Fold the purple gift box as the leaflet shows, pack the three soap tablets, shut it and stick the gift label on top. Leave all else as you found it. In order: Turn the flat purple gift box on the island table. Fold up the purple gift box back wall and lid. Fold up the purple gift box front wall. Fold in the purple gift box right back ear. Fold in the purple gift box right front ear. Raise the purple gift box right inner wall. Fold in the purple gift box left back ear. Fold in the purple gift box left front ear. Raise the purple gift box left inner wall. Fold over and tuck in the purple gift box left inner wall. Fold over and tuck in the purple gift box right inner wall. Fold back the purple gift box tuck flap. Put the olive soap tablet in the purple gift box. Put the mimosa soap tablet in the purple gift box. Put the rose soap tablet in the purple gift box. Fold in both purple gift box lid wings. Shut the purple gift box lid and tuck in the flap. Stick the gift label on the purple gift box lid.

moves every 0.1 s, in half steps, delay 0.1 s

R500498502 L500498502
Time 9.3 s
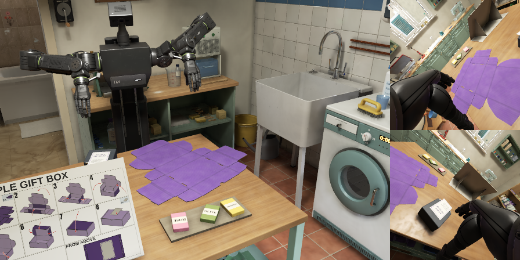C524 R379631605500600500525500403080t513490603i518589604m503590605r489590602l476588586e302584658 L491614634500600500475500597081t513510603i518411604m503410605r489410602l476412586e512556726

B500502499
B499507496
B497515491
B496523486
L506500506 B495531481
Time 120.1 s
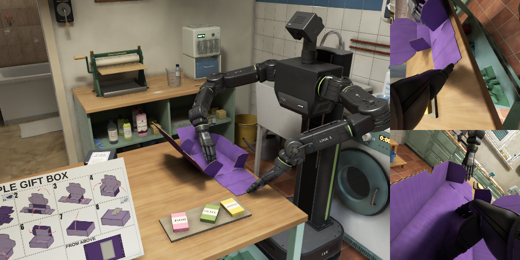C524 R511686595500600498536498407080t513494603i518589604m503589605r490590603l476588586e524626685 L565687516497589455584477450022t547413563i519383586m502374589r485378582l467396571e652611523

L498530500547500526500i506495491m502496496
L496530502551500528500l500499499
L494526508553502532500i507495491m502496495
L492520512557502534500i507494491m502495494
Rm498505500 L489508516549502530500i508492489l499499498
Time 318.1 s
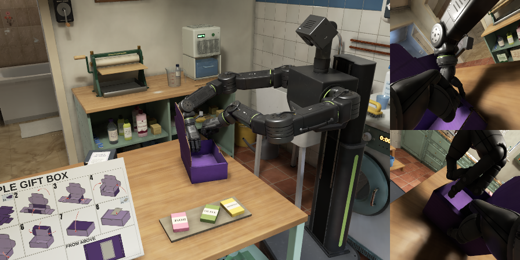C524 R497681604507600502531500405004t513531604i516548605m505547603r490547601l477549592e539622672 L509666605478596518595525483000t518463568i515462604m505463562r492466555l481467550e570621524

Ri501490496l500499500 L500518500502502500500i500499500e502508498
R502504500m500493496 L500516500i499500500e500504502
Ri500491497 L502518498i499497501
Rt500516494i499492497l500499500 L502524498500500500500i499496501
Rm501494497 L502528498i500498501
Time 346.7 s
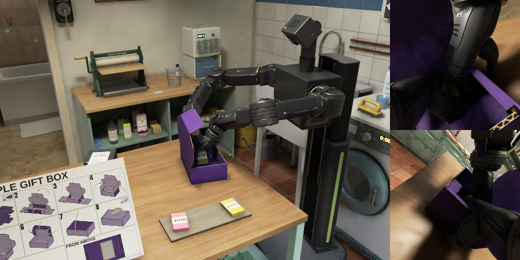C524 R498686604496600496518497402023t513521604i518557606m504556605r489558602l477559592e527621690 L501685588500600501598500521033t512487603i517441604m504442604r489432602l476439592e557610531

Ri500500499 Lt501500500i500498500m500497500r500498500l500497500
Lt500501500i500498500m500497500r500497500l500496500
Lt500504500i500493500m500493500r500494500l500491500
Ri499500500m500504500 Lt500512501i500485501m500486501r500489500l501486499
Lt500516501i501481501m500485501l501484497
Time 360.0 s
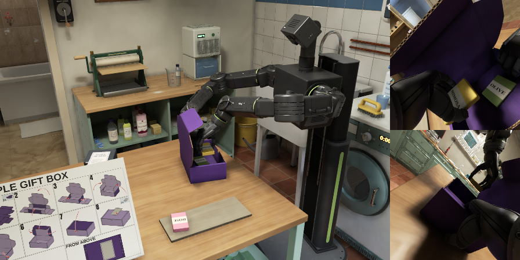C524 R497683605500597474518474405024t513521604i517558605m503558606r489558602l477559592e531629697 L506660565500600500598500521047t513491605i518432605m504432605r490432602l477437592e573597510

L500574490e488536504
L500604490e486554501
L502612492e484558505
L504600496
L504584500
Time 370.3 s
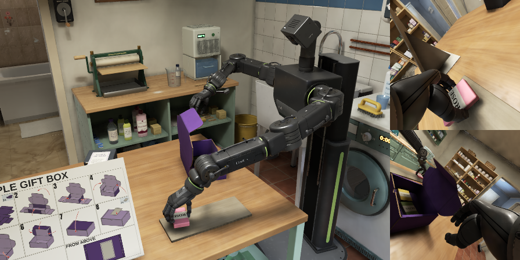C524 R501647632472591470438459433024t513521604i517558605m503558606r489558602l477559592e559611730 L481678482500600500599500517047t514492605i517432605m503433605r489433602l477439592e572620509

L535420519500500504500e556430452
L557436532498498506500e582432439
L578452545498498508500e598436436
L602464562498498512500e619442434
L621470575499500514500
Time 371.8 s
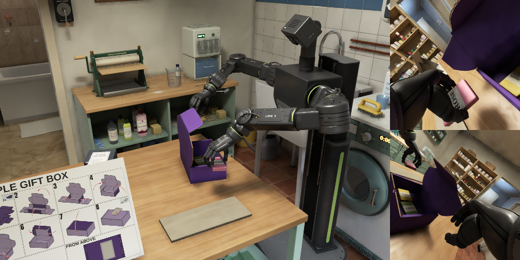C524 R501647633472591470438459433024t513521604i517558605m503558606r489558602l477559592e559611730 L514657533490599496597511520047t513492605i517433605m503433605r489432602l477438592e602598492

L464494661504500488500
L462494661504500490500
L462494657504500490500
L464494651504500492500e398488608
L474494619502500492500
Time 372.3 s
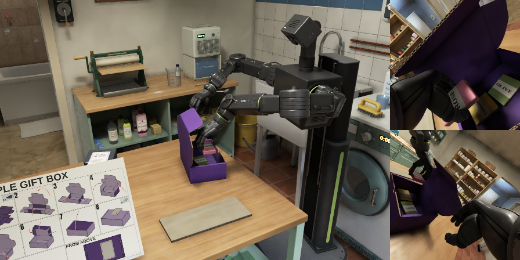C524 R501647633472591470438459433024t513521604i517558605m503558606r489558602l477559592e559611730 L506656564498600499598503520047t513492605i517433605m503433605r489432602l477438592e577593508

L485496579
L495496540
hold
hold
hold
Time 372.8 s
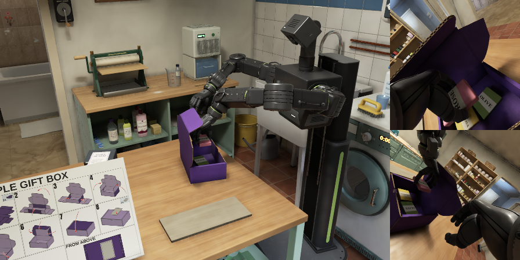C524 R501647633472591470438459433024t513521604i517558605m503558606r489558602l477559592e559611730 L503656578501600500598500520047t513492605i517433605m503433605r489432602l477438592e567592521

hold
L502536490
L503572480
L503604478e488558494
L503610484e486558499
L502600492
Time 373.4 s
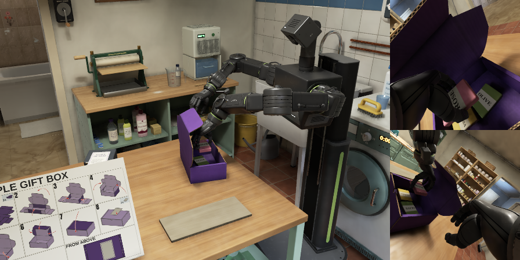C524 R501647633472591470438459433024t513521604i517558605m503558606r489558602l477559592e559611730 L503666576501600500598500520047t513492605i517433605m503433605r489432602l477438592e565599520

L504584498t499476496r500502500
L504562500
L504542500
L504524498
hold
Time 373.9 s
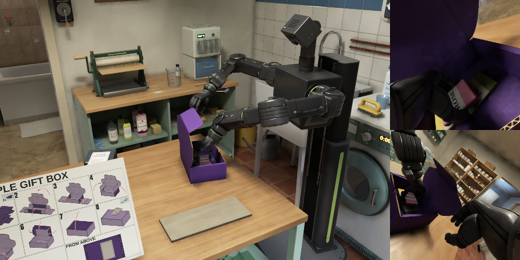C524 R501647633472591470438459433024t513521604i517558605m503558606r489558602l477559592e559611730 L503680575501600500598499520047t512492605i517433605m503433605r489432602l476438592e563606521

hold
hold
Rt500497501i500503500m500504500r500504500l500504500 Lt499482498i500509499m501507499
Rt500491501i500509500m500509500r500510500l500509500 Lt500494500i500503500m500502500r500501500
Rt500486500i500514500m500514499r500512500l500514500 Lt500501500i500499500m500499500r500499500l500499500
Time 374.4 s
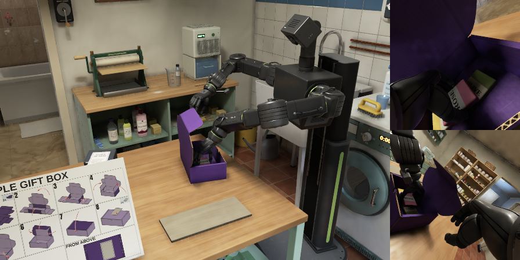C524 R501647633472591470438459433027t513519604i517559605m503560606r489560602l477562592e559611730 L503682575500600500598500520047t512492605i517433605m503433605r489432602l477438592e563607521

Rt500483500i500517500m500516500r500514500l501513499 Lt500501500i500499500m500499500r500498500l500498500
Rt500482500i500517500m500517500r500518500l500513497 Lt500501500i500498500m500498500r500498500l500497500
Rt500482499i500517499m500518500r500519500l500512495 Lt500502500i500498500m500498500r500497500l500497500
Rl500509496 Lt500505500i500494500m500494500r500494500l500492500
Rr500507499l500506497 Lt500506500i500492500m500492500r500492500l500485499
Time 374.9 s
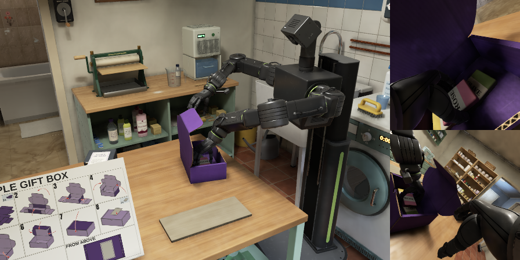C524 R501647633472591470438459433080t513492604i518588605m503587606r489588603l477584588e559611730 L503682575500600500598500520055t512496605i517429605m503429605r489428602l477433592e563607521

Rt500498499 Lt500504500m500493500
Rl500502499 Lr500496500
Ll500498499
hold
hold
Lt501499500
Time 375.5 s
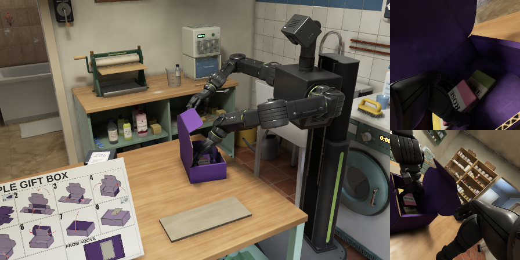C524 R501647633472591470438459433080t513490603i518589604m503589605r489590602l477588586e559611730 L503682575500600500598500520065t513499605i517422605m503422605r489421602l477421590e563607521

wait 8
L502498500
L502488500
L502472500
L502436498e508460496
L504402496e516440491
L511380484500500504500e531430477
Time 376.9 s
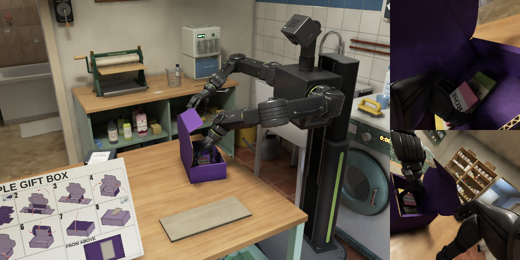C524 R501647633472591470438459433080t513490603i518589604m503589605r489590602l477588586e559611730 L503678575500600500598500520064t513499605i517422605m503422605r489421602l477421590e564605520

L521382465500502508500e548434460
L543414428497504516500
L562448394495506524500
L577476367495508530500
L586492353495510534500e659532376
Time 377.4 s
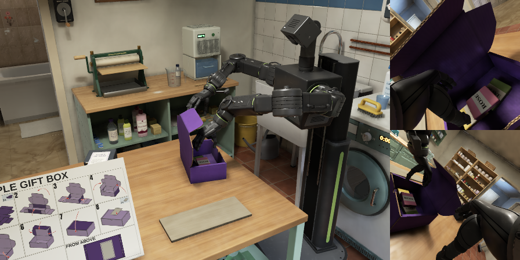C524 R501647633472591470438459433080t513490603i518589604m503589605r489590602l477588586e559611730 L509659564491600498598509518065t513499605i517422605m503422605r489421602l477421590e579594506

L590498349495510536500e682546385
L590500349495510536500
L590496351495510536500
L585484357495514538500
L570450387496522544500
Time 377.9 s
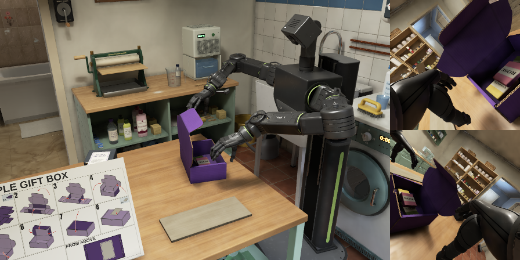C524 R501647633472591470438459433080t513490603i518589604m503589605r489590602l477588586e559611730 L523657537469595497594531511065t513499605i517422605m503422605r489421602l477421590e610603488

L551418422498528548500
L530418457499526540500
L515440479499518526500
L506468492499510514500
hold
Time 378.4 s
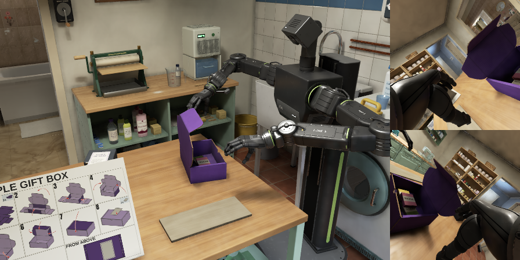C524 R501647633472591470438459433080t513490603i518589604m503589605r489590602l477588586e559611729 L532645521444583502583556496065t513499605i517422605m503422605r489421602l477421590e644615488

hold
L502498500
hold
hold
hold
hold
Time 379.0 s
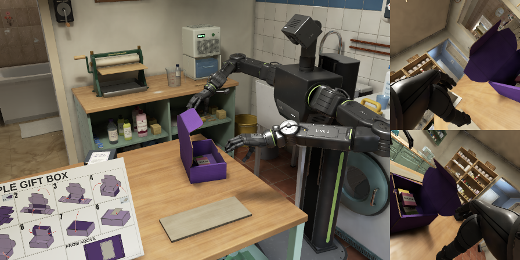C524 R501647633472591470438459433080t513490603i518589604m503589605r489590602l477588586e559611729 L532644521443582503582557496065t513499605i517422605m503422605r489421602l477421590e645616488

R502500502
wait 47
R484494495485510485500 L480496501522496495500
R468492491467520469500 L460494501544492488500
R452490486454528456500 L440492500563488484500
R447490484448532452500 L432492499569488483500
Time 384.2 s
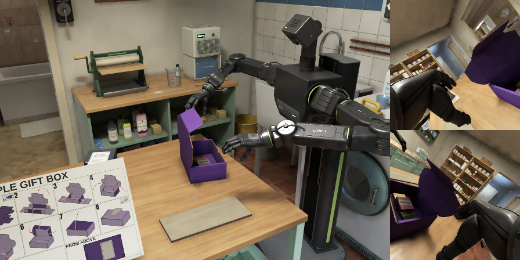C524 R498646632479591463430460441080t513490603i518589604m503589605r489590602l477588586e558611729 L529644521445583513584554505065t513499605i517422605m503422605r489421602l477421590e642614487

R447490484448532452500 L432490501571486483500
R449488484448534452500 L434490502571486483500
R451490484448534452500 L434490502571486483500
R451490484446534452500 L434492500571486483500
R451492482446534452500 L434494500571486483500
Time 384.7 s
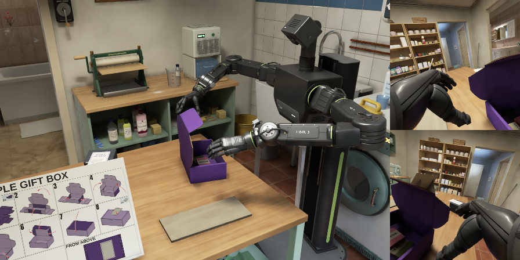C524 R488644627496577436408472472080t513490603i518589604m503589605r489590602l477588586e553612725 L515642523453575547588534534065t513499605i517422605m503422605r489421602l477421590e628609486

R451492482446532452500 L434494502571486483500
R453492482448532452500e473516477 L434494502571486483500
R453492482448534452500e473518475 L434494502571486483500e430498511
R453492482448534452500 L434494500573484483500
R453494482446534452500 L434496500573484483500
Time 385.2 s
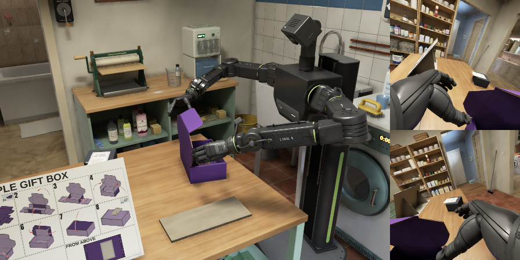C524 R478642623500549413400499499080t513490603i518589604m503589605r489590602l477588586e548615721 L502641524456551574586501551065t513499605i517422605m503422605r489421602l477421590e614604487

R455494482448532452500 L436496502571486483500
R459494482452530456500 L442498504565486484500
R470494487465522469500 L458498504548490490500
R482496491477514479500 L476498503530492493500
L490498502
